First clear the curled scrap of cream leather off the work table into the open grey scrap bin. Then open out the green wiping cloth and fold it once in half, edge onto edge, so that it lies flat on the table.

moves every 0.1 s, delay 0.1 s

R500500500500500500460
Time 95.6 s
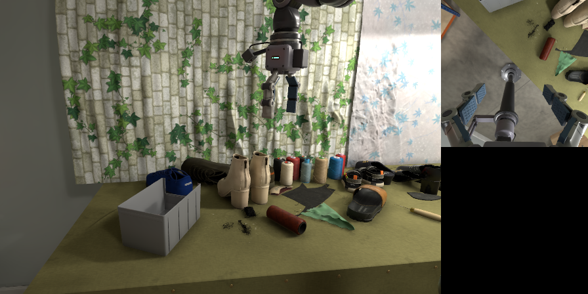C515 R533516401500600500561500579106

R502504505500501500460
R506510514501504501460
R512519526503507501471
R517527537504510502500
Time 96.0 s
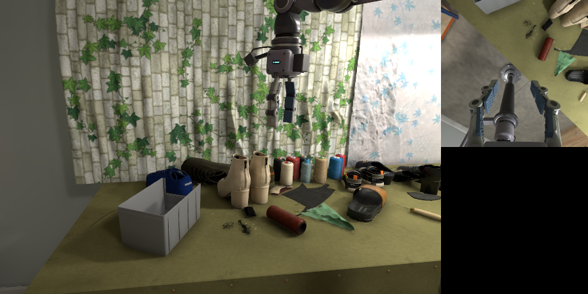C515 R535519405499600501564500577066

R520533546504513502500
R522537551504514502500
R523538552505514502500
R523539552505514502500
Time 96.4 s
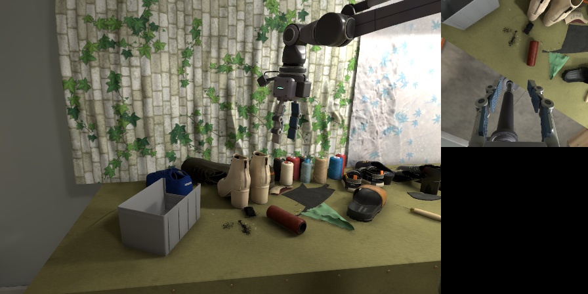C515 R543534425496600507577498564054

R523540552505513502500
R523540552504511502500
R523540551504509502500
R523540551504509501500
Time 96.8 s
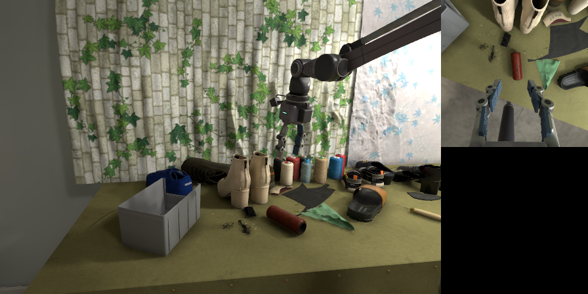C515 R552551448495599514587498549054

R523540551504509501500
R523540550503509501500
R522541551503509501500
R521541551503509501500
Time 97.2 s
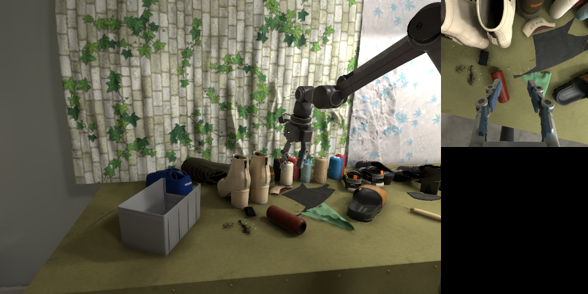C515 R561569470495598519593498537054

R516540552504511502500
R509539553505514503500
R500535550506517503500
R494529545507519503500
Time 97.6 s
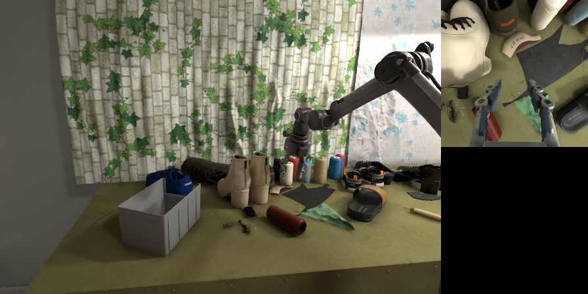C515 R566586493495597525598500519054

R491522535507518503500
R491515524505514502500
R492507514504508501500
R496502505
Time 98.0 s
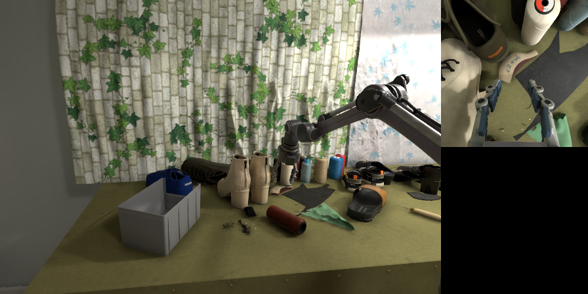C515 R562595506498594533600503496054

R499500501
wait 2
R498504502
R495511504499499500500
R492517506499498499500
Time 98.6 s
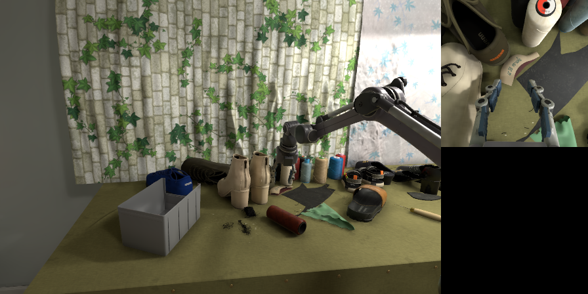C515 R561596507499594534600503495054

R490521508499498499500
R491521508499498499500
R494517506
R497513504
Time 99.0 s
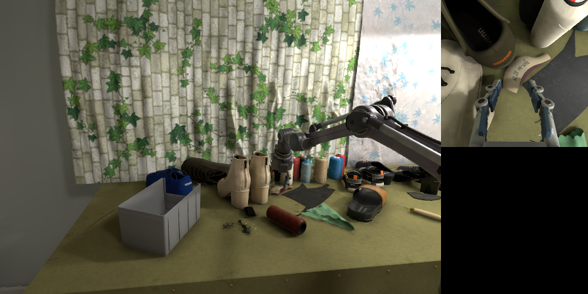C515 R558604510499594533600502498054

R499511504
R500508503
hold
hold
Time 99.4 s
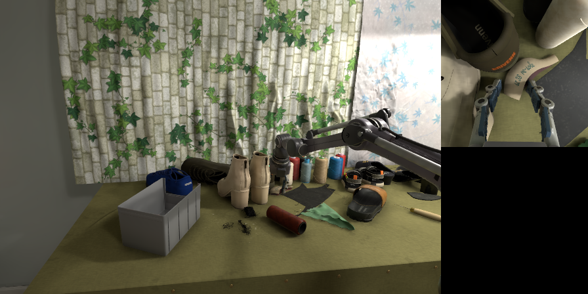C515 R557609511499595533600502498054

R500502500500500500482
hold
hold
hold
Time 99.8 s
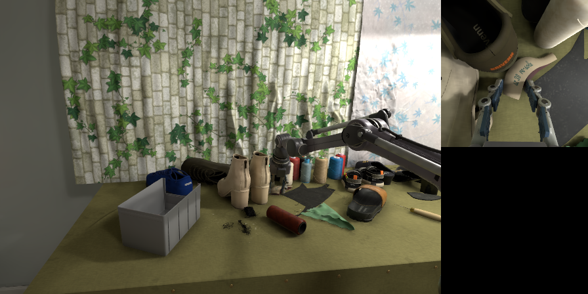C515 R558608511500595532600501497041

hold
R497503501500499501494
hold
hold
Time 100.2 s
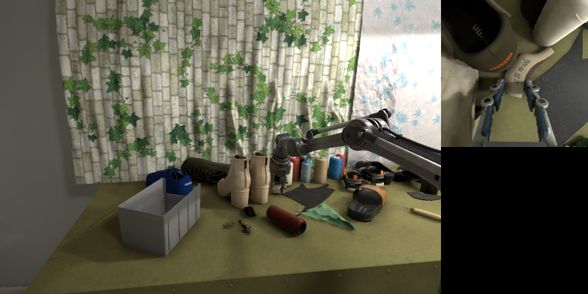C515 R558608511500595532600501498040

R500494495
R502485489
R505478482
R505474475
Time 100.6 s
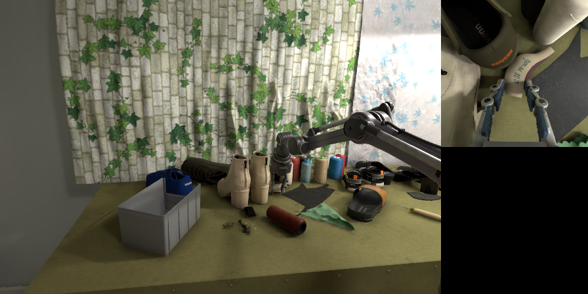C515 R558606509499595533600502498040

R504471465499501501500
R502468455499501502500
R499466448498501502500
R494465445498500502500
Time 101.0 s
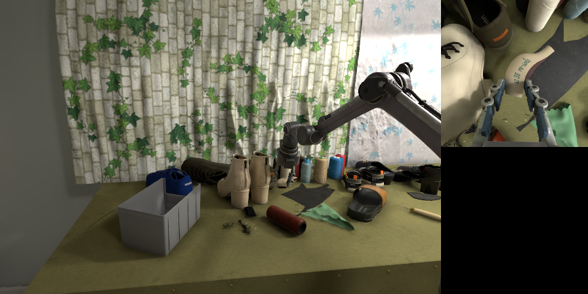C515 R560593495498595532600503498040

R485466445498500502500
R474469447498501502500
R462474452498501502500
R453478458
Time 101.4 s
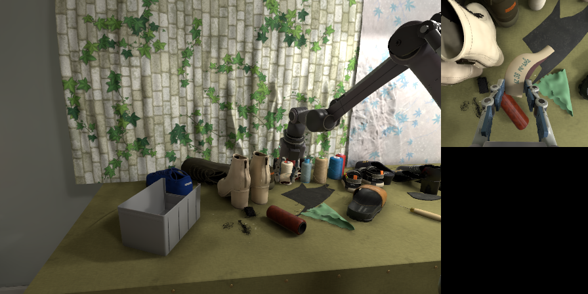C515 R555579471495595530600506497040

R448482463499500502500
R445484465499500502500
R442485468498501502500
R440487471498501502500
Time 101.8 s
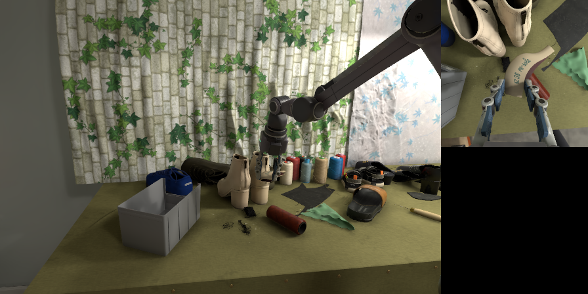C515 R534570454493595529600508496040

R438488476499500503500
R437490479499500503500
R434491483499500503500
R434492487499500503500
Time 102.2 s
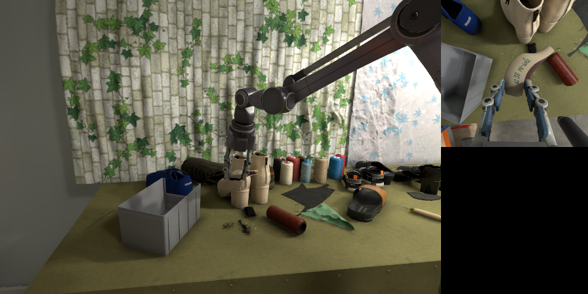C515 R508565441491596527599511495040

R433494490499501503500
R433495492499501503500
R433495493499500503500
R435497494499500503500
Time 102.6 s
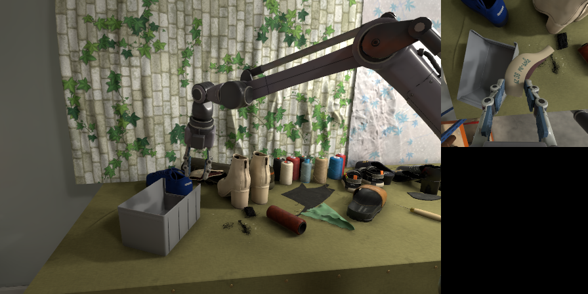C515 R479562435488596525599514493040

R446505495
R460513497500500502500
R466518499499500502500
R475532499499500502500
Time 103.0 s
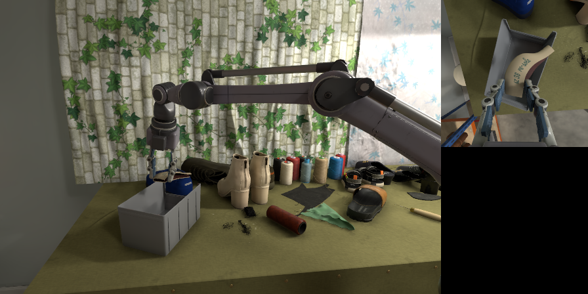C515 R456564432486596524598516493040

R487550500
R495555502
R500546501
R501539500
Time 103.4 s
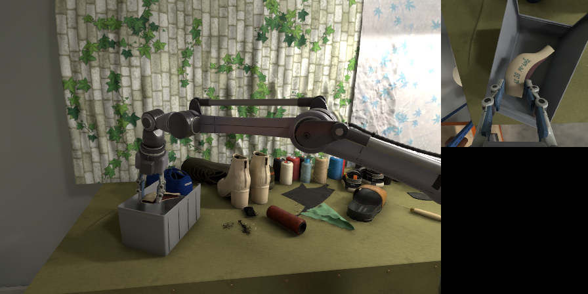C515 R449582431484596523598518493040

R501536500
R500531500
R500525500
R500515500
